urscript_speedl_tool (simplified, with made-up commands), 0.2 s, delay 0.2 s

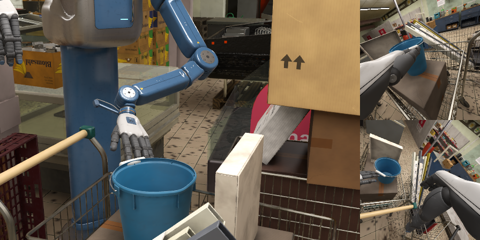R -503 209 1305, 0 100 0, 55 0 -84, 136, tips 21 -15 175, 30 148 177, 6 149 178, -18 150 173, -40 147 146. L -209 615 1426, -19 92 -34, -44 23 87, 42, tips 79 -147 106, 38 -204 137, 6 -217 145, -25 -206 138, -56 -171 126. Camera 1569, 0 30 95, 100 -1 0

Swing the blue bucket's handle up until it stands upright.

right: speedl(in_tool([0.000, 0.000, 0.000, 0.00, 0.00, 0.00]), a=5)
right: rq_move(0)
right: set_thumb([0.000, 0.000, 0.000])
right: set_index([0.000, 0.000, 0.000])
right: set_middle([0.000, 0.000, 0.000])
right: set_ring([0.000, 0.000, 0.000])
right: set_little([0.000, 0.000, 0.000])
left: speedl(in_tool([0.034, -0.097, -0.133, 0.00, 0.00, 0.00]), a=5)
left: rq_move(176)
left: set_thumb([0.000, 0.000, 0.000])
left: set_index([0.000, 0.000, 0.000])
left: set_middle([0.000, 0.000, 0.000])
left: set_ring([0.000, 0.000, 0.000])
left: set_little([0.000, 0.000, 0.000])
